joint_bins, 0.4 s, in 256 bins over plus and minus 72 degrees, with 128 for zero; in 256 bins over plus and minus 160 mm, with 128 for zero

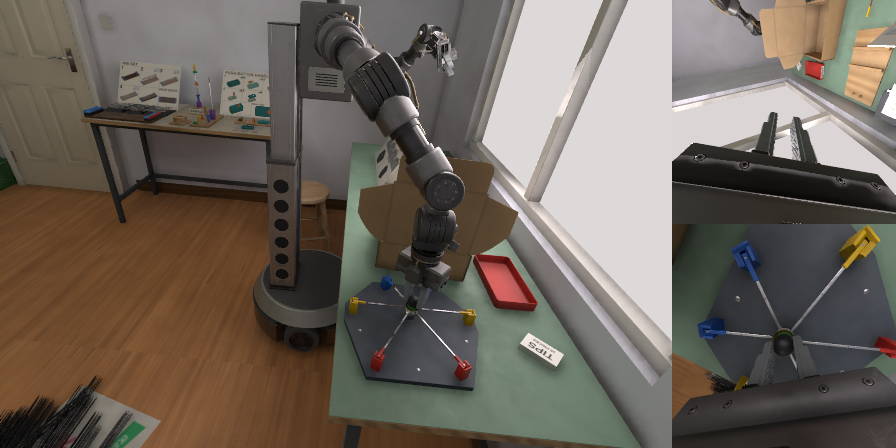R joints 69 75 -121 64 -39 16 -141, 320 -721 832, 0 1 -100, 75 -66 0, 26. L joints 55 38 -24 119 -71 11 147, 495 100 1254, 13 -93 -34, 33 37 -87, 20. Torso joints 853. Base. Camera 121 -1331 1395, -1 85 -52, 100 5 7

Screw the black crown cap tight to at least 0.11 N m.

117 129 146 126 121 125 207 46 128 128 128 128 128 128 128 45 128 128 128 128
